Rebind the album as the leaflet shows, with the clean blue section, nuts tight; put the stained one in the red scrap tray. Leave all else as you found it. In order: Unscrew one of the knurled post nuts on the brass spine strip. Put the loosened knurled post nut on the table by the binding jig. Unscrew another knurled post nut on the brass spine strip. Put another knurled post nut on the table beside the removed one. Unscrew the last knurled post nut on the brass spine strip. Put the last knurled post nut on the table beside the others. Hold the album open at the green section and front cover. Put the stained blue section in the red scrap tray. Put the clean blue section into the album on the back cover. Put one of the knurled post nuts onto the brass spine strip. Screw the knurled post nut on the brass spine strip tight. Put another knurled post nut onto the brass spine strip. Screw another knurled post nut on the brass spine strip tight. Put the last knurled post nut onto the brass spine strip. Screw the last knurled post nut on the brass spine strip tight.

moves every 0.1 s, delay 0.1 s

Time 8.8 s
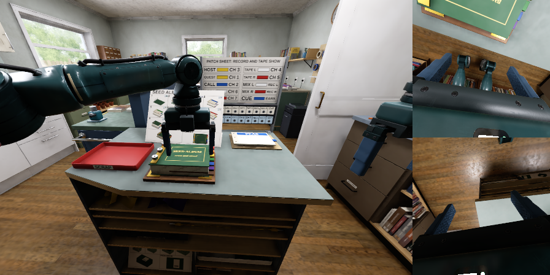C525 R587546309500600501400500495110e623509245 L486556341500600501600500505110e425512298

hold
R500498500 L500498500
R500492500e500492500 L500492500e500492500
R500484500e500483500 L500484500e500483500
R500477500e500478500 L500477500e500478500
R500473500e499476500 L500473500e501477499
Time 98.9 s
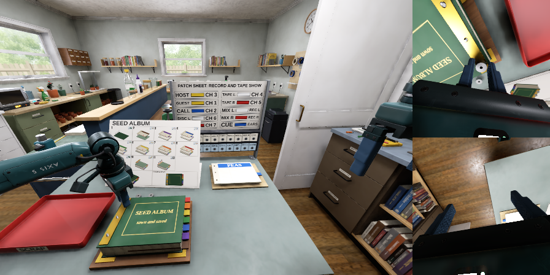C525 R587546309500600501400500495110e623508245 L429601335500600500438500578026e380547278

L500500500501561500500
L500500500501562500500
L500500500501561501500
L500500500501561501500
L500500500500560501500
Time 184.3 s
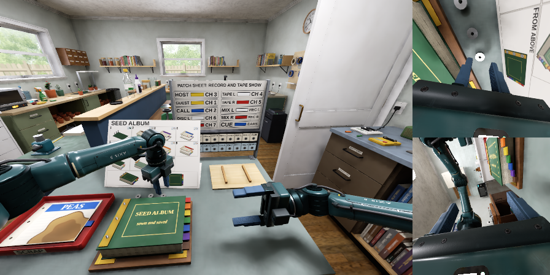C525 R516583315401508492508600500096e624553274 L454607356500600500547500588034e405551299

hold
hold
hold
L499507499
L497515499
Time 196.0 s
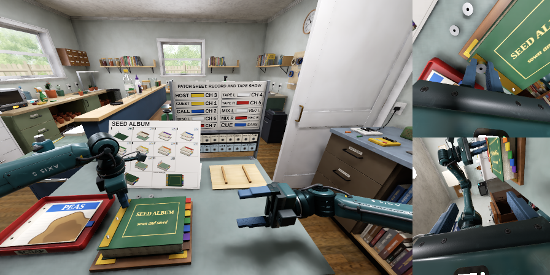C525 R518583315401507491507600500096e625553272 L430601334500600500553500415019e380550279

L501503500499500500500
L501503499
L501501499
L500500498
L500499498
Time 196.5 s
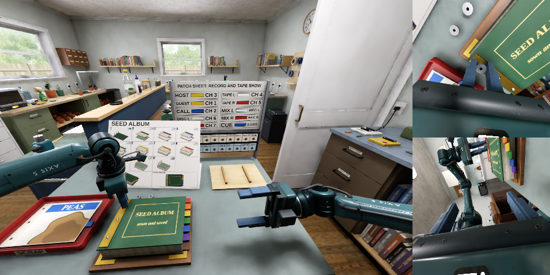C525 R518583315401507491507600500096e625552271 L430601334500600499553499415019e380550278

L500500498
L500501498
L500503498
L500504498
L499505498
L497505497
L497504496
L496504496
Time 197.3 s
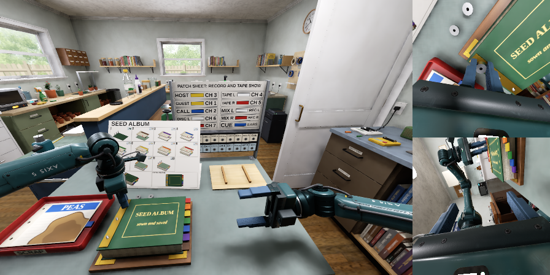C525 R518583315401507491507600500096e625552271 L429601334500600500552500415019e380550278

hold
L496504498
L497504499
hold
hold
L497502499
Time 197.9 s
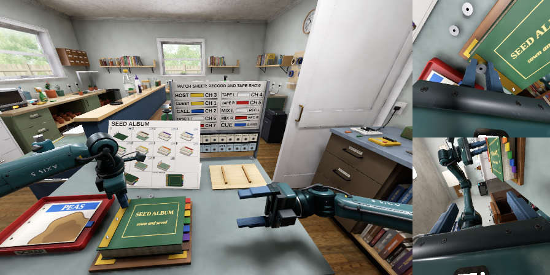C525 R518583315401507491507600500096e625552271 L429601334501600500552499415019e380550278

L496501499
L497500500
L497501500
L498502500
L498504500
hold
L499504500
L500504500
L501504500
hold
L503504499
L504503499500500500500
L505503498
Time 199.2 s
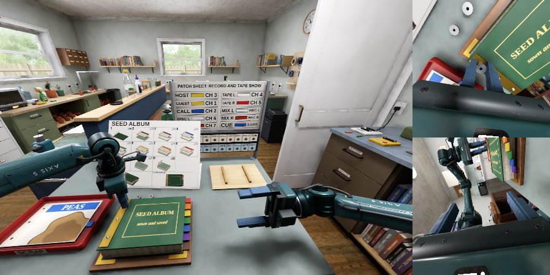C525 R518583315401507491507600500096e625553271 L430601334500600499553500415019e381550279

L506503497
hold
L505503497
L503503497
L502503498
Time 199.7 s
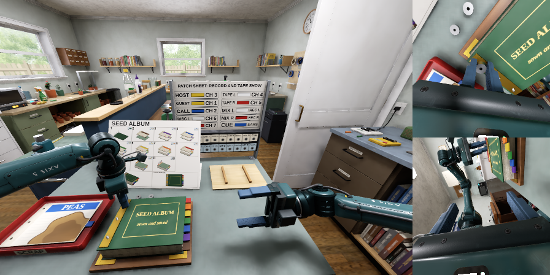C525 R518583314401507491507600500096e625552271 L430601334499600500553500415019e380550278

L500503499
L499503500
L498503500
L498503501
hold
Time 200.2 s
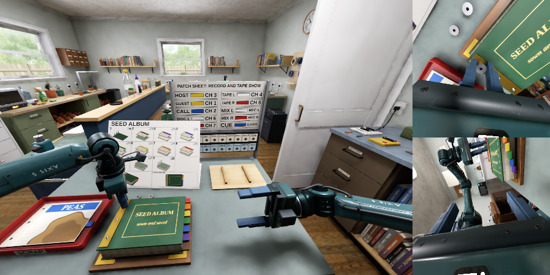C525 R518583315401507491507600500096e625553272 L429601334500600499552499415019e380551278

hold
L498504500500499500500
hold
L498503499
hold
L498504498
L497504497
L497503496
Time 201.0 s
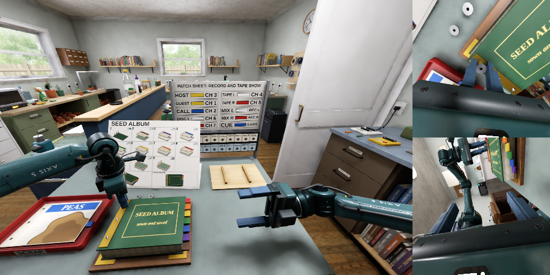C525 R518583315401507491507600500096e625552271 L429601334501600500553500415019e380551278

L496503495
L495504494
L496504495
L497504496
L498504498
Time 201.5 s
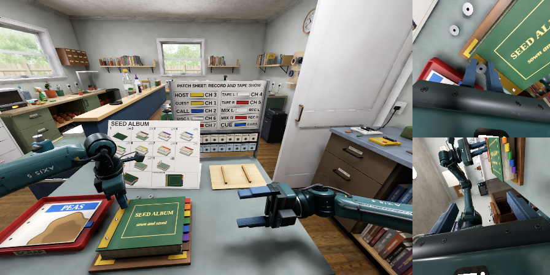C526 R518583314401507491507600500096e625552271 L429601333501600501553500415019e379551277

L499504499
L499504500
L500504501
L500504501499500501500
hold
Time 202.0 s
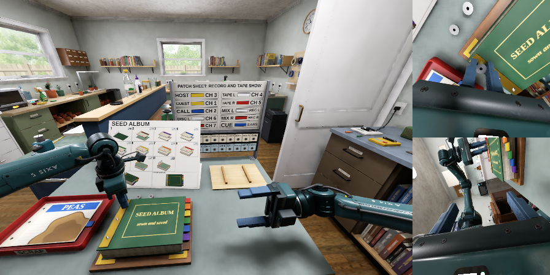C525 R518583315401507491507600500096e625553272 L429601334501600500553500415019e380551278

hold
L500503501
L499503500
hold
L498503501
L497503501
L496503500
L495503500
L494503501
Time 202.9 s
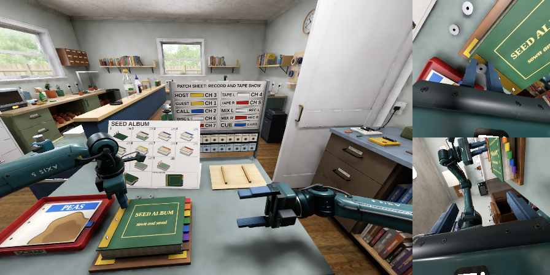C525 R518583315401507491507600500096e625552271 L429601334500600500553499415019e380551278

L493504502
hold
L494504501
L496504500
L497504500
L499503499500499501500
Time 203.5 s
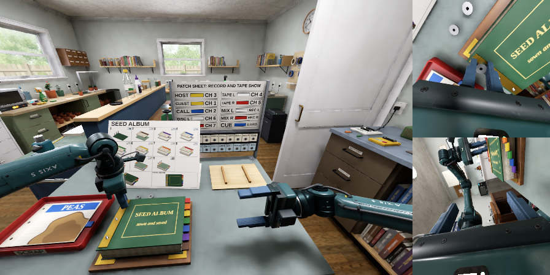C525 R518583315401507491507600500096e625553271 L429601334501600499553499415019e380551278

L500503499
L501504498
hold
L501503499
hold
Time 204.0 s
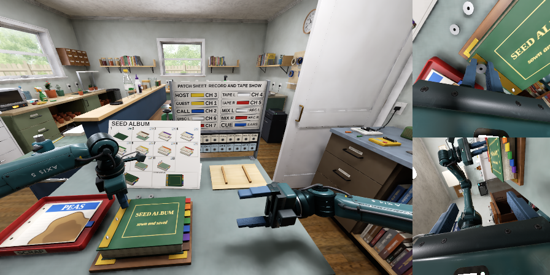C525 R518583315401507491507600500096e625552271 L429601334500600500554500416019e380551278

hold
L500503500
hold
L500503501
L500504502
L499503503
L499503504
L499503505
L499503506
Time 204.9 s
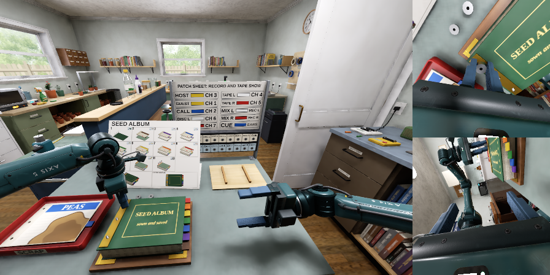C525 R518583315401507491507600500096e625553272 L429601334500600499553499415019e380551279

L499503504
L499503502
L499503501
L499503499
L499503498
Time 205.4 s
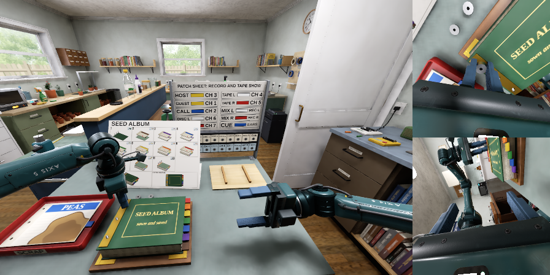C525 R518583315401507491507600500096e625552272 L429601334500600499553499415019e380551278

L499503497
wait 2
L500503498
hold
L499504499
L500504499
L501503499
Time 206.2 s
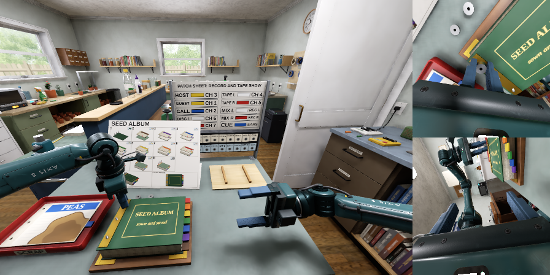C525 R518583315401507491507600500096e625553271 L429601334500600500553500415019e380551278

L502503500
L502504501
L503503502
L505503502
L506503503
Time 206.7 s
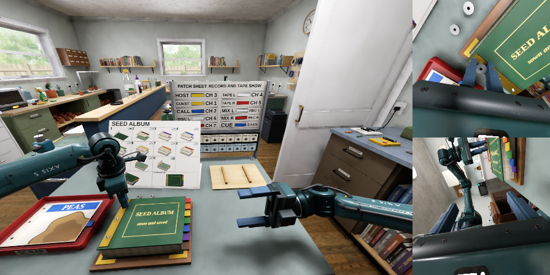C525 R518583315401508491508600500096e625553272 L430601334499600499554500416019e381551279

L506503503500501499500
L504503502
L502502501
L501502500
L500502499
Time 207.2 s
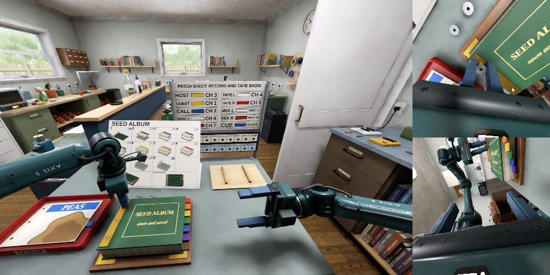C525 R518583315401507491507600500096e625553272 L429601334499600499553499415019e381551279

hold
hold
L501502498
hold
L502502497
hold
hold
L500500500500500500500
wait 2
